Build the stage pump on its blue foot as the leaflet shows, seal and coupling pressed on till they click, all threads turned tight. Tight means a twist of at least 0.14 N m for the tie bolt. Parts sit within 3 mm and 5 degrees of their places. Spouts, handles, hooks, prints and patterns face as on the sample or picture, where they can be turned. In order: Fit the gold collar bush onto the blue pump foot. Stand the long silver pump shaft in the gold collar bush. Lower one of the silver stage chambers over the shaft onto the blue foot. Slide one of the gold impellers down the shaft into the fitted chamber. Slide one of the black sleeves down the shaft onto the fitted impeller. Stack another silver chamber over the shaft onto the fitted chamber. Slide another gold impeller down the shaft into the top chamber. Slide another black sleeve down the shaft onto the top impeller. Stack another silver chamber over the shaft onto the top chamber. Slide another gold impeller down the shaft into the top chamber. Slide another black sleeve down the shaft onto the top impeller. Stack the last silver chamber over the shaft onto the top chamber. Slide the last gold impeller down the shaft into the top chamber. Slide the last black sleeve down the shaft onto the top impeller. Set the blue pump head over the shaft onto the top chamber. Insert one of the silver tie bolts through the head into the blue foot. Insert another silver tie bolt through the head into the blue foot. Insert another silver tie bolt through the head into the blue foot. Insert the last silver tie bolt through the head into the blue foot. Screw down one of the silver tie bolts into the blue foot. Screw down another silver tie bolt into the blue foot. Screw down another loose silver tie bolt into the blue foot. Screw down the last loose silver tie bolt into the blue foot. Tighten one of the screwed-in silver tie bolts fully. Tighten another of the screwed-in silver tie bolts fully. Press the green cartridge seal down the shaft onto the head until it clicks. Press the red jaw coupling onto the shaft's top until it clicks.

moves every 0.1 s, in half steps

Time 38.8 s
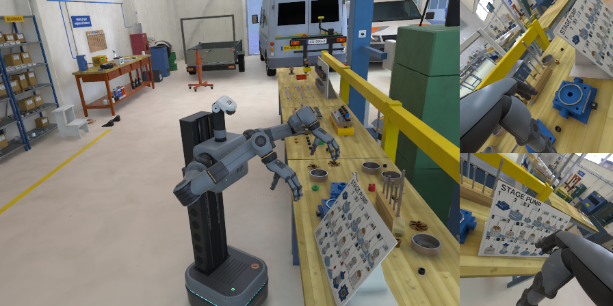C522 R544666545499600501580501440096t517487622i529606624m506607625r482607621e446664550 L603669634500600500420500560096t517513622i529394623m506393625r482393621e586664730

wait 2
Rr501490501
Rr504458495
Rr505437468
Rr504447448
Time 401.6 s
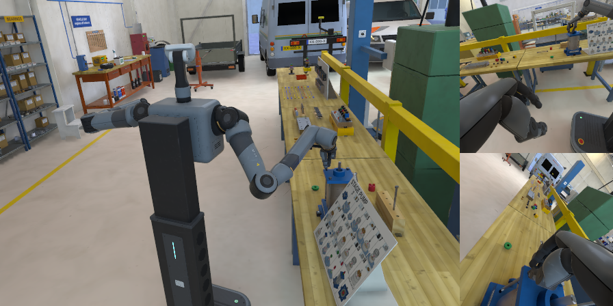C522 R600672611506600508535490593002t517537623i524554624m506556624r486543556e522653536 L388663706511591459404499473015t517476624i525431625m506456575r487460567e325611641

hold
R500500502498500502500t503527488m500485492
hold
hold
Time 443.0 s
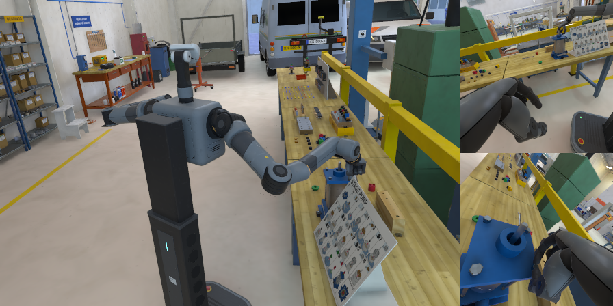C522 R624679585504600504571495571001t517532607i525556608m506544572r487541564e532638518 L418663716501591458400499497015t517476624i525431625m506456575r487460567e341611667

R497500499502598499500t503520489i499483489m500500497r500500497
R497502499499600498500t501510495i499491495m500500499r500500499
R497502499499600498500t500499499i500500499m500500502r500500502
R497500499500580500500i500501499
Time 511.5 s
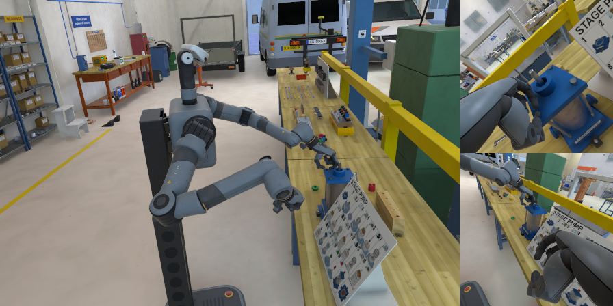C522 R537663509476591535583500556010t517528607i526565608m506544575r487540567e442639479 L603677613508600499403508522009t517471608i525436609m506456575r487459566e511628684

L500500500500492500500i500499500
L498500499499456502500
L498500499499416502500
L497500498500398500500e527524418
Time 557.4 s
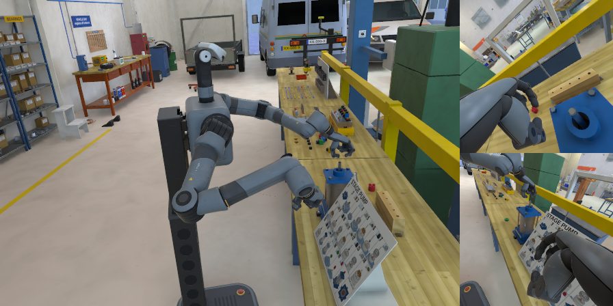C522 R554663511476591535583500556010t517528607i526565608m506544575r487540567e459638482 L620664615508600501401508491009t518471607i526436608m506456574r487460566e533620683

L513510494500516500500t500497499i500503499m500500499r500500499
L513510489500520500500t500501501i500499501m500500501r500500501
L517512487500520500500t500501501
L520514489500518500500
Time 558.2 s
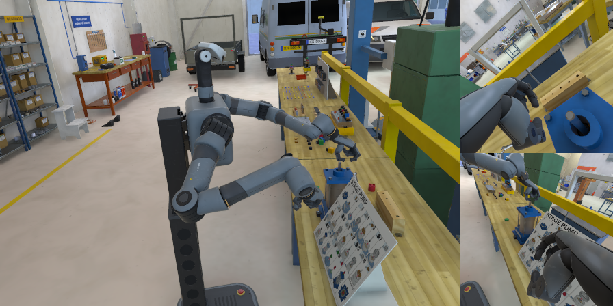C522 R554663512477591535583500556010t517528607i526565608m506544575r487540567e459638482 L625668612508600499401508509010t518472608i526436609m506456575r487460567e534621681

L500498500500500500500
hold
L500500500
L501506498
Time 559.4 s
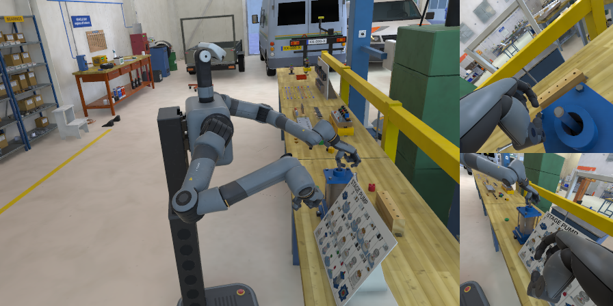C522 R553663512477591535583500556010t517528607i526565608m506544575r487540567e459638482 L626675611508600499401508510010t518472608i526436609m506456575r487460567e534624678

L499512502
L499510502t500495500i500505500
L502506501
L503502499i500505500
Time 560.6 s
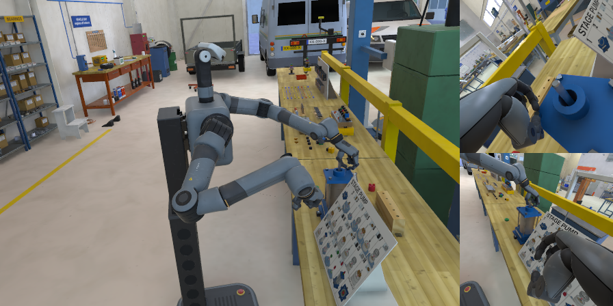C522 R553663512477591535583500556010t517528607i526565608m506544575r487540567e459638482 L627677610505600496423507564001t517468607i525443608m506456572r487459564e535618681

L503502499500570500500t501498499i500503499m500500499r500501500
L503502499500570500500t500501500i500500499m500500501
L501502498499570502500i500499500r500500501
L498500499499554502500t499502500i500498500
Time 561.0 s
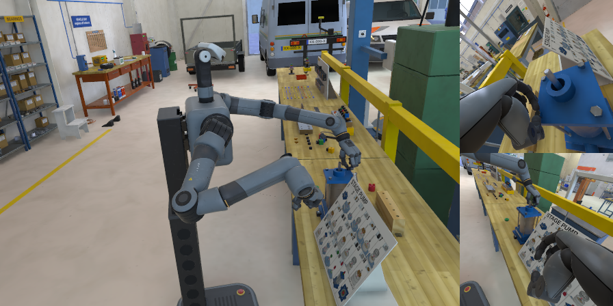C522 R553663511477591535583500556010t517528607i526565608m506544575r487540567e459638482 L627677610503600494463507593002t517468607i525443608m506456573r487460564e538617672

L497498501499526502500t499503500i500497500
L498498503500488500500t500504500i500496500
L498498503500454500500i500494500m500500501r500500501
L497500505500434500500t500501501e481482565
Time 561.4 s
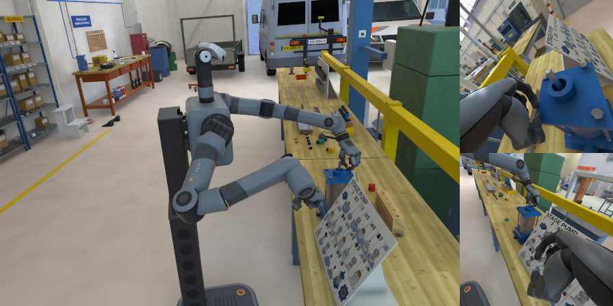C522 R554663511476591535583500556010t517528607i526565608m506544575r487540567e459638482 L627677610503600495449506586009t517472607i525438608m506456573r487460565e538617674

L496500502500430500500i500497501m500500502r500500502e483490550
L496500500500430500500e476530533
L498502496498428499500t500499500i500500501
L500500500498420499500t501495500i500505500e486550496
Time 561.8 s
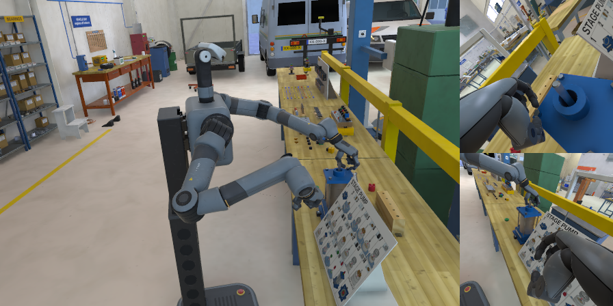C522 R554663511476591535583500556010t517528607i526565608m506544575r487540567e459638482 L626677611506600497413506548009t517471608i525436609m506456575r487460566e534620682

L502500501498410499500
L502500501499428497500t500496500i499505500
Lt500498500i500505500
L502502501502498501500t500500499i500502499
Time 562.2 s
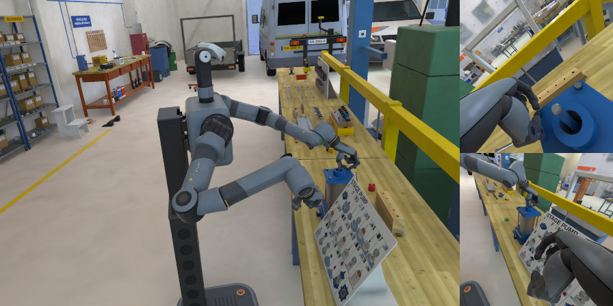C522 R553663511477591535583500556010t517528607i526565608m506544575r487540567e459638482 L626677611507600499401507511002t517468608i525443609m506456575r487460567e533627678

L502502501502508501500t501499498i500502498m500500499r500500499
L502502501500530500500t501496498i500504498m500500498r500500498
L503502499500568500500
L503500499500586500500m500500498r500500498
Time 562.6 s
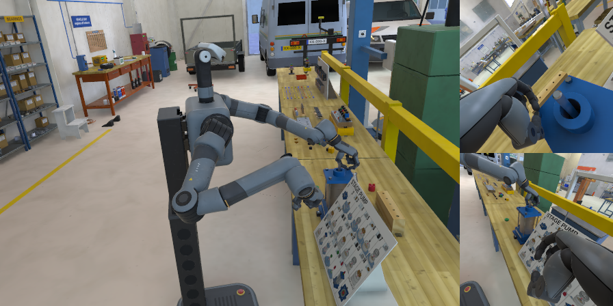C522 R553663511477591535583500556010t517528607i526565608m506544575r487540567e459639482 L626677610506600498407507536002t517468607i525443609m506456573r487460565e533624680

L502502501500582500500i500505498m500500498
L503502499499574502500i500504498
L503502499499572502500t500498499i500502499m500500501
L503502499500574500500t500501500i500499500r500500501
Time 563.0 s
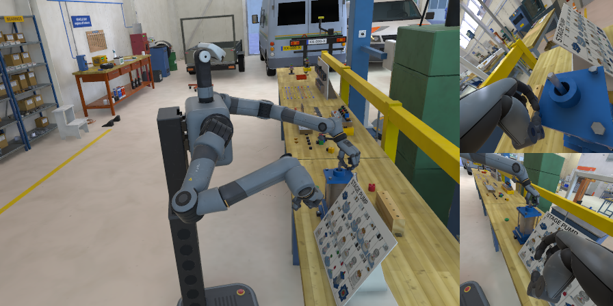C522 R553663511477591535583500556010t517528607i526565608m506544575r487540567e459639482 L626677610504600495447506584002t518468607i525443609m506456572r487460564e536618677

L501500498500566500500
L500498500499542502500t499503500i500498500
L499498502499508502500i500497500
L500498504500466500500t500505500i501494500
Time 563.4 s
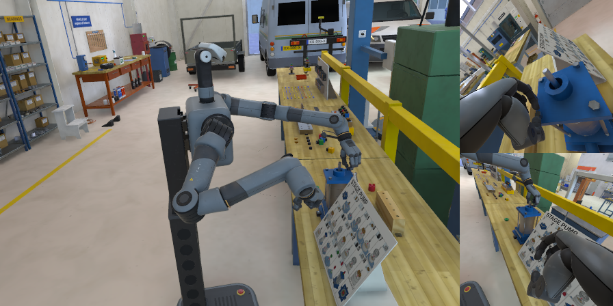C522 R554664511476591535583500556010t517528607i526565608m506544575r487540567e459639482 L627677610502600494464506593006t517470607i525440609m506456573r487460565e539618669

L497500505501438498500t500502500m500500501r500500501
L494500503500428500500e475504559
L494500499498426499500m500500502r500500502e474532536
L497500498498424499500i500501500
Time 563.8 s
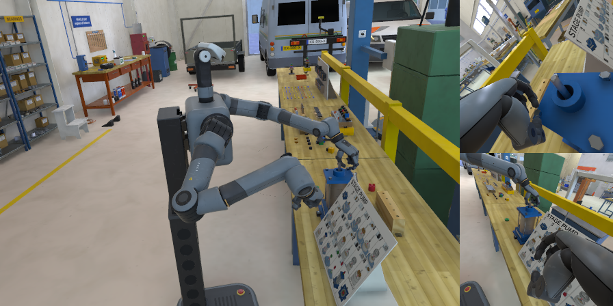C522 R553663512477591535583500556010t517528607i526565608m506544575r487540567e459638482 L626677611505600497422506562009t517472607i526436609m506456574r487460566e534621680

L501500498498416499500t500496500i499505500e483546497
L503502499498404499500
L502502501499426497500t500496500i499505500
L502500501i499505500
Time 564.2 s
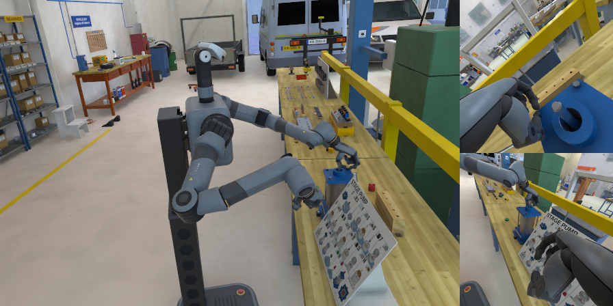C522 R553663511477591535583500556010t517528607i526565608m506544575r487540567e459638482 L626677611507600499401508512003t517468607i525442609m506456575r487460567e532629677

L502500501500496500500t500498500
L502500501500506500500t501500499i500502498m500500499
L502502501502530501500t501499499i500502498m500500498r500500498
L501502498502568501500t501496499i500505498
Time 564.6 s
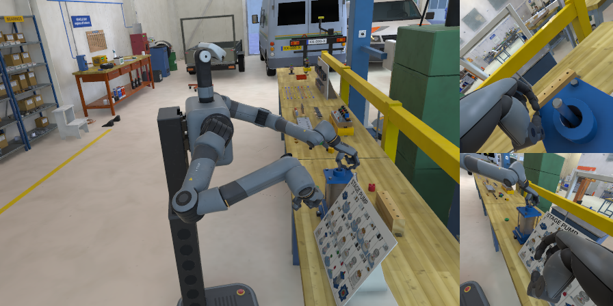C522 R553663511477591535583500556010t517528607i526565608m506544575r487540567e459638482 L627677610507600499404507528003t518469607i525443608m506456574r487460566e532629678

L501500498500586500500t500495499m500500498r500500498
L502500501499584502500i500506498m500500498r500500498
L503502502499578502500t500496499i500504498
L504502500500576500500t500499500i500501499m500500501r500500501
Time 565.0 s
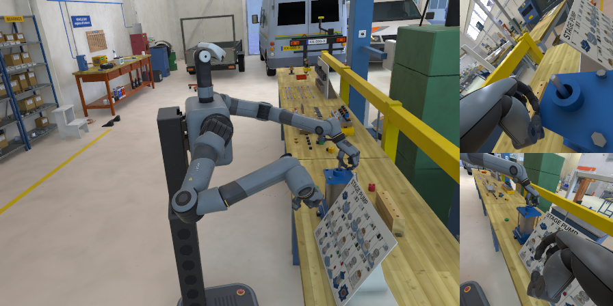C522 R553663511477591535583500556010t517528607i526565608m506544575r487540567e459638482 L627677610504600495437506578001t518467607i525444609m506456572r487460564e535621679

L503502499500576500500t500502500i500499500
L499500497499564502500t500503500i500498500r500500501
L498500499497536501500t500504500i500497500
L498498503500500500500t500504500i500497500
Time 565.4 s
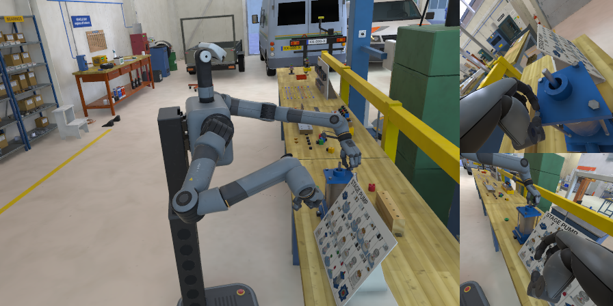C522 R554664511476591535583500556010t517528607i526565608m506544575r487540567e459638482 L627677609502600494468507595005t518471607i525442609m506456573r487460565e539619668

L498498508502458501500t500504500i501493500r500500501
L495498504500432500500t500502501m500500501
L493500500498422499500t500500501e469528554
L496500500498420499500m500500501r500500501e469554526
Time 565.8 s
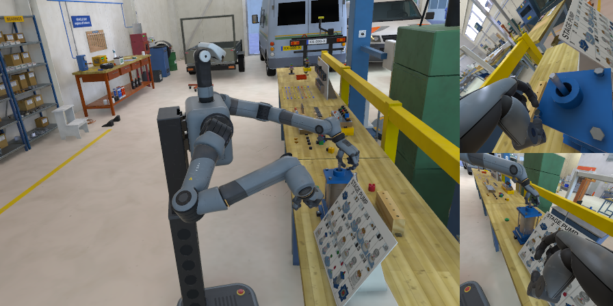C522 R553663512477591535583500556010t517528607i526565608m506544575r487540567e459638482 L626677611505600496428506569010t518473608i526435609m506456574r487460566e534622679

L499500497498416499500t500497500i500504500m500500501
L502502497498408499500t500495500i500505500
L501502498499410497500i500505500
L500500500501444498500i500505500
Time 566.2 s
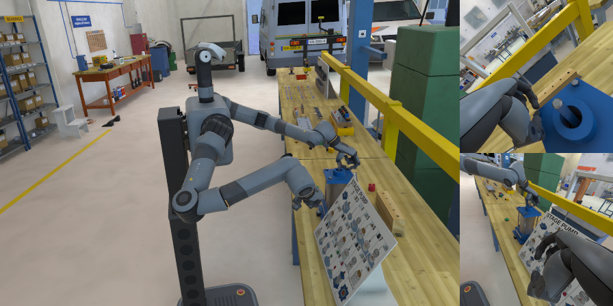C522 R554663511477591535583500556010t517528607i526565608m506544575r487540567e459638482 L626677610507600499401507514004t518468608i525440609m506456575r487460567e531632677

L502500501500484500500i500505500
L502502504500502500500t500499500
L501502503500516500500t500500498i500502498
L502502501502550501500t500497498i500503497m500500498r500500498
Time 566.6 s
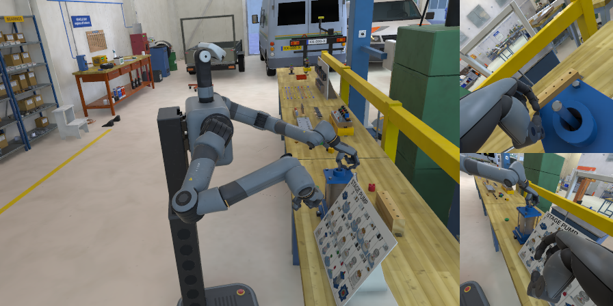C522 R553663511477591535583500556010t517528607i526565608m506544575r487540567e459638482 L626677610507600499403507521002t518468607i525443609m506456575r487460567e531632676

L503502499502580501500t500498499i500503498m500500497
L501500498500586500500t500495499i500505498r500500497
L502500501499582502500
L502502501499580502500t501498499i500502499r500500499
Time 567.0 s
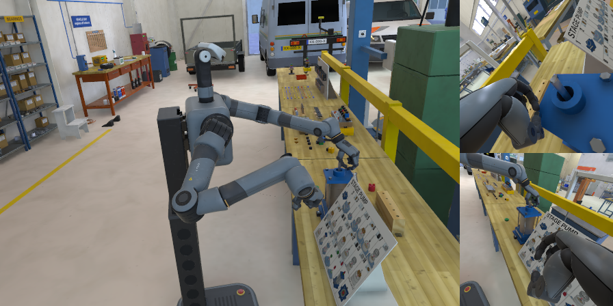C522 R553663512477591535583500556010t517528607i526565608m506544575r487540567e459638482 L626677610504600496433506574001t517468607i525443609m506456572r487460564e533625679

L503502499500580500500t500501500i500500499m500500501r500500501
L503500499500574500500t500502500i500499500
L500498500497548501500t499503500i500498500
L497498501497520501500t500503500i500497500r500500501
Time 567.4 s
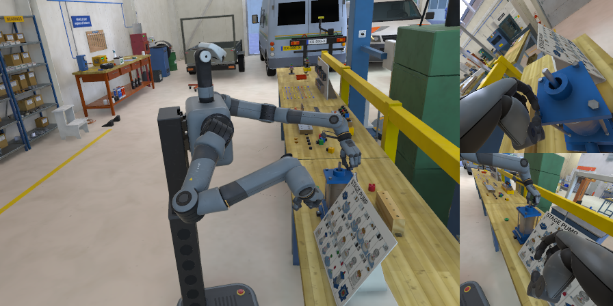C522 R554663511476591535583500556010t517528607i526565608m506544575r487540567e459638482 L627677610502600494469507595004t517470607i525442609m506456573r487460565e538621668

Lt500504500i501494500m500500501r500500501
Lt500502500r500500501
Li500496500m500500501r500500501
Lm500500501r500500501
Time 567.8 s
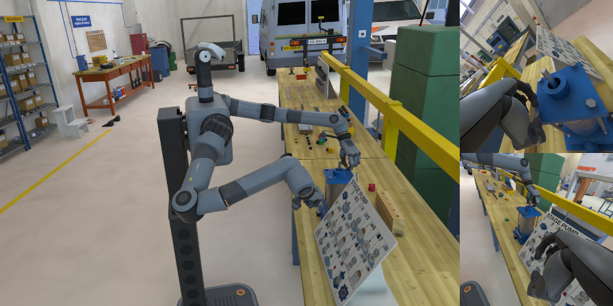C522 R553663512477591535583500556010t517528607i526565608m506544575r487540567e459638482 L626677610502600494470507595010t517472607i525436608m506456574r487460566e539621668

hold
Lm500500501
L501500503500480500500
L500500504502446501500
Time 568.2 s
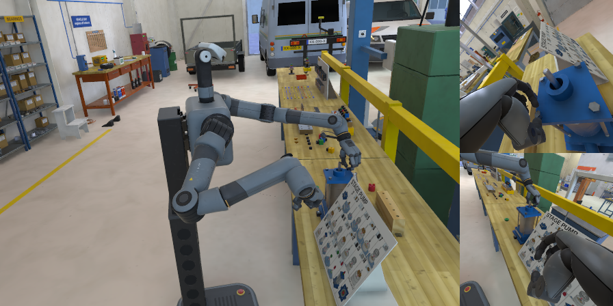C522 R554663511476591535583500556010t517528607i526565608m506544575r487540567e459638482 L627677610502600494459506591010t517472607i526436608m506456575r487460566e538621669

L495500504502424501500e466532563
L495500501498416499500e461556540
L498498499498414496500
L501498498499410497500t500496500i500504500
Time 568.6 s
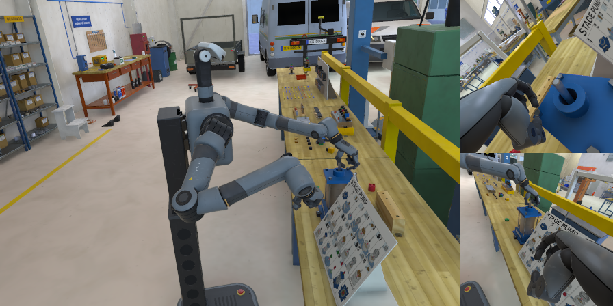C522 R553663512477591535583500556010t517528607i526565608m506544575r487540567e459638482 L626677611506600497414506551010t517472607i526436608m506456575r487460566e531630678

L501502498501402498500
L503502499501424498500t500496500i500504500
Li500504500
L501500503500496500500t500498500i500504500
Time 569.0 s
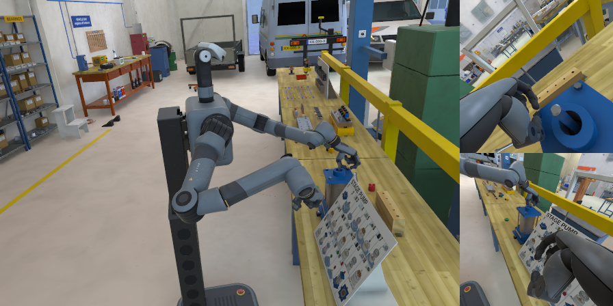C522 R553663511477591535583500556010t517528607i526565608m506544575r487540567e459638482 L626677610507600499401507511004t517469607i525441609m506456575r487460566e530636673

L501500503500508500500t500503500i500504500
L501500503500532500500t501498498i500503498m500500499r500500499
L501502498502568501500t500499499i500501499m500500498
L501500498500588500500t501495499i500504498m500500497r500500498
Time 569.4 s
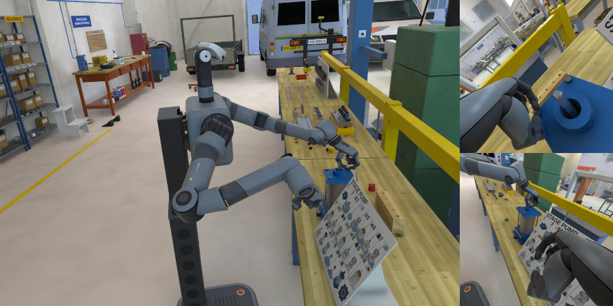C522 R554663511477591535583500556010t517528607i526565608m506544575r487540567e459638482 L626677610506600498410506544003t518469606i525443608m506456574r487460565e530633676

L501500498500590500500t500495499r500500498
L502500501500586500500t500498500i500502499m500500499r500500499
L503500499499586502500t500501500i500500499m500500501r500500501
L501500498499582502500t500503500i500499500m500500502
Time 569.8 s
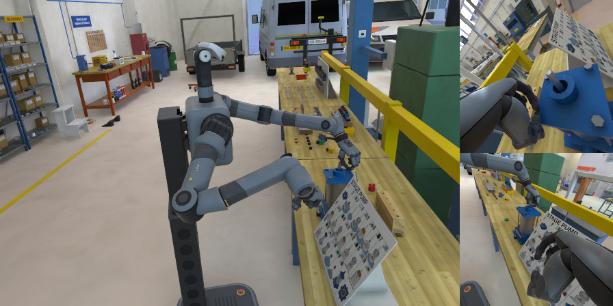C522 R553663511477591535583500556010t517528607i526565608m506544575r487540567e459638482 L627677610503600495454506589002t518468607i525443608m506456573r487460565e535625674

L499498497497554501500t500503500i500498500
L497496501497518501500t500504500i500497500
L497498505500470500500t500504500i500497500
L498500508502432501500i501495500e468532563
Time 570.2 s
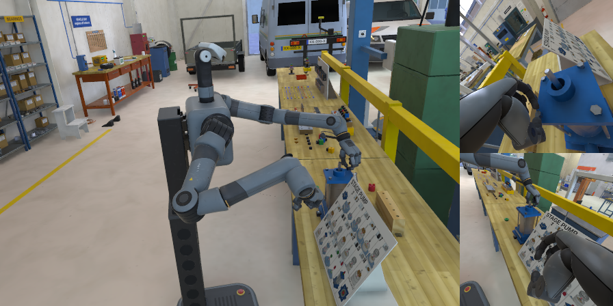C522 R554663511476591535583500556010t517528607i526565608m506544575r487540567e459638482 L627677610503600495454506588008t518472606i525440608m506456574r487460565e537623670

L495500504500416500500t500500501r500500501e463546552
L496498500499414497500i500497501m500500501
L498498496499412497500t500498501i500503501r500500501
L500502496498406499500t500495500
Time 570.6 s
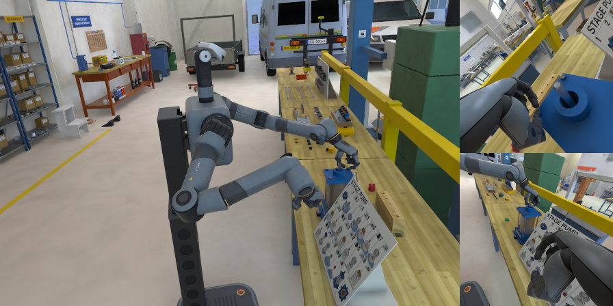C522 R554663512477591535583500556010t517528607i526565608m506544575r487540567e459638482 L626677611506600497410506543008t518471608i525438609m506456575r487460566e530632678

L502502497499410497500i499505500
L501500498499446497500i499505500
L500500500501484498500t499498500i499505500
L501500503500502500500t500500499i500502498
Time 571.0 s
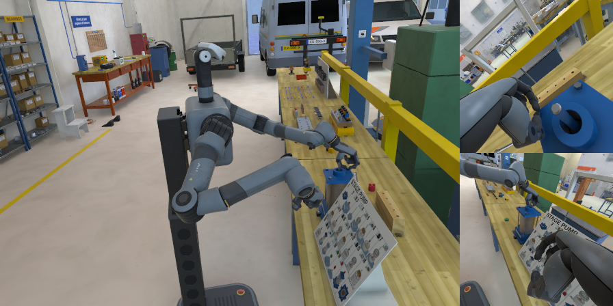C522 R553663511477591535583500556010t517528607i526565608m506544575r487540567e459638482 L626677611507600499401507512002t517468608i525443609m506456575r487460566e529637673

L502500501500516500500t500498498i500502497m500500498r500500498
L502502501502550501500t501494498i500506497m500500497
L501500498502580501500r500500497
L501500498500590500500t501493498i499507498m500500497
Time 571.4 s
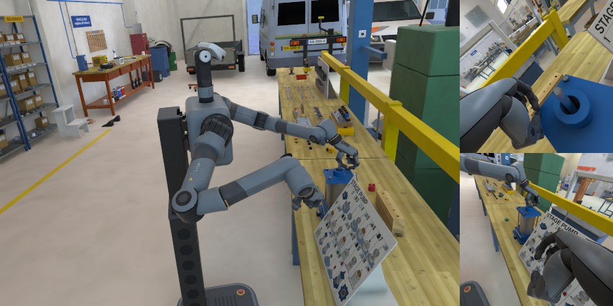C522 R553663511477591535583500556010t517528607i526565608m506544575r487540567e459638482 L626677610506600497414506551001t517467607i525443609m506456572r487460564e530633677

L503502499500588500500t501494498i499506497
L503502499499586502500t501498499i500502499m500501500
L503502499499586502500t500501500i500499500m500500502r500500501
L501500498498570499500t500502500i500498500
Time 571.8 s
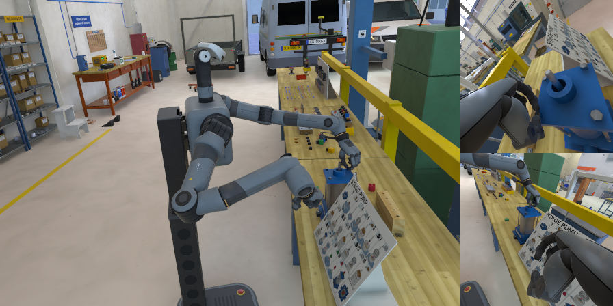C522 R553663511477591535583500556010t517528607i526565608m506544575r487540567e459638482 L627677610503600494460506592002t517468607i525443609m506456572r487460564e536625671

L498500499498538499500t500503500i500498500
L498498503499494502500t500503500i500497500
L499498506502450501500t500505501i501495500
L494500506502422501500t500503500i501494500m500500501r500500501e463542560
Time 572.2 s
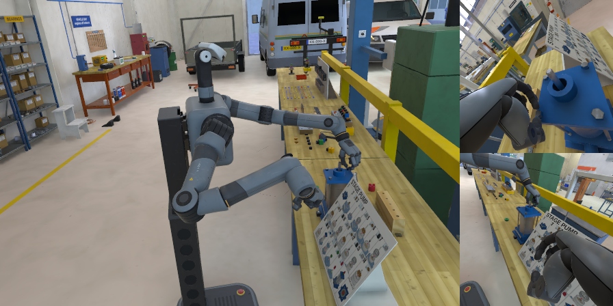C522 R554663511476591535583500556010t517528607i526565608m506544575r487540567e459638482 L627677611503600496447505585008t517472608i525439609m506456573r487460564e536625672

L493500500498414499500t500501500m500500502r500500502e463550541
L497498498498414499500i500501500r500500502
L499500497498410499500t500495500i499505500
L501504498501402498500m500500501r500500501
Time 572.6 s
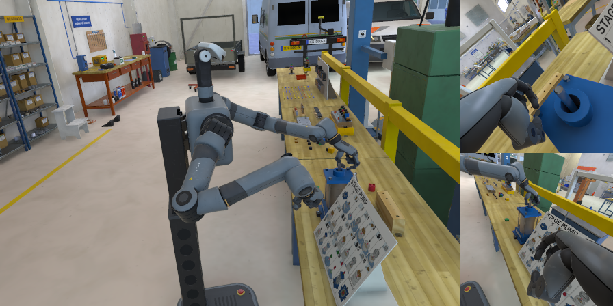C522 R554663512477591535583500556010t517528607i526565608m506544575r487540567e459638482 L626677611506600497406506534006t517470608i525439609m506456574r487460566e530634677

L501502498501426498500i499505500
Lt500498500i499505500
L501500503501496498500
L501502503500506500500t500497500
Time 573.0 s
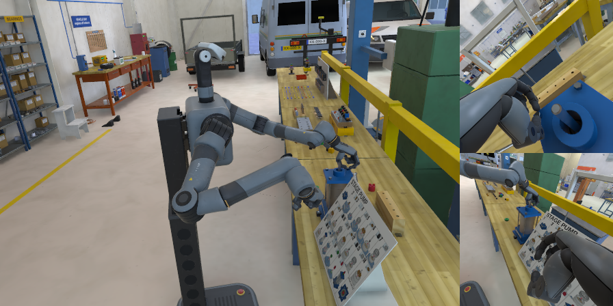C522 R553663511477591535583500556010t517528607i526565608m506544575r487540567e459638482 L626677611507600499401507513002t517468608i525443610m506456575r487460567e529638673

L502502501500532500500t501496498i500505497m500500499r500500499
L501502498502568501500t502488494i499513492m500500497r500500497
L501502498502588501500t503481489i498519486
L503502499500590500500t504482490i499518487m500500497r500500497
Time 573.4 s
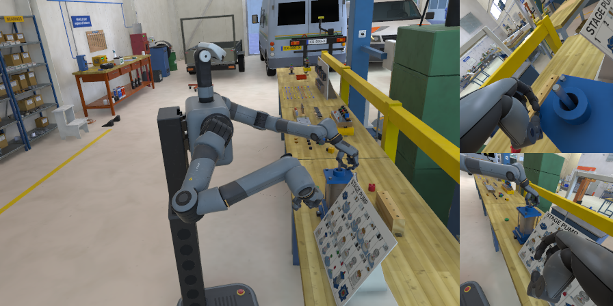C522 R553663511477591535583500556010t517528607i526565608m506544575r487540567e459638482 L626677610505600497419506558000t515467607i525444609m506456572r487460564e530633677

L502502501500588500500t503489495i499511493m500500499r500500499
L502502501500586500500t502499499i500501499m500500501r500500501
L503502499499580502500t502502500i500498500m500500502r500500502
L502500501497554501500t501502500i500497500
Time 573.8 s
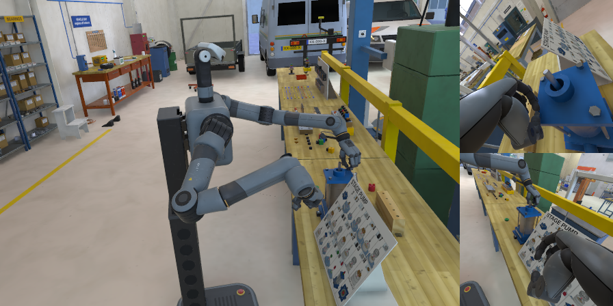C522 R553663511477591535583500556010t517528607i526565608m506544575r487540567e459638482 L627677610502600494465506593002t516468607i525443609m506456573r487460565e537624670

L499498502498518499500t500503501i500497501
L498498503500470500500t500503500i500497500
L497500505502432501500t501505500i501493500m500500501r500500501e464546553
L494498503500414500500t501502500e454572536
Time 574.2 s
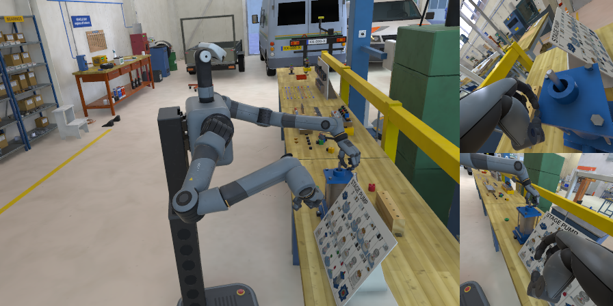C522 R554663512476591535583500556010t517528607i526565608m506544575r487540567e459638482 L626677611503600496440505580009t517472607i525438609m506456574r487460566e534628673

L496496500498410499500r500500501
L499498497499406497500t500495500i499505500m500500501r500500501
L501502498501402498500i499505500
L501502498499414497500i499505500
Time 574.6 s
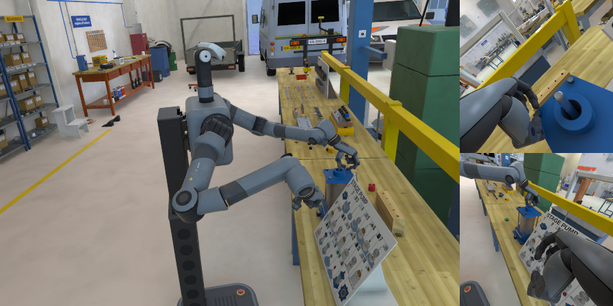C522 R554663511476591535583500556010t517528607i526565608m506544575r487540567e459638482 L626677611506600498403507523004t517468607i525440609m506456575r487460567e528639673

L503500499499454497500t500498500i499506499
L502500501501490498500
L501500503502506501500t500503500i500501500
L501502503502522501500t501497498i500503498m500500499r500500499
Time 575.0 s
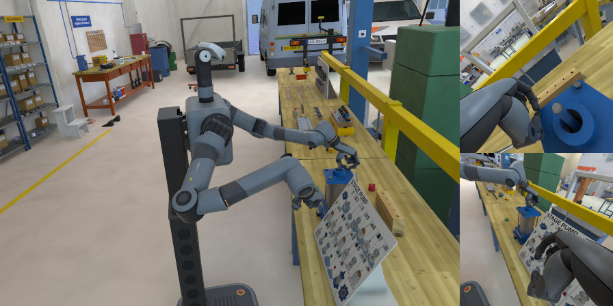C522 R553663511477591535583500556010t517528607i526565608m506544575r487540567e459638482 L626677611507600499401507515002t517469608i525443609m506456575r487460567e528641670

L501502498502556501500t502488494i499511492m500500497r500500497
L501500498500584500500t504478489i499520486
L501500498499592502500t504477488i498521485m500500497r500500497
L502500501499592502500t504485493i499515491
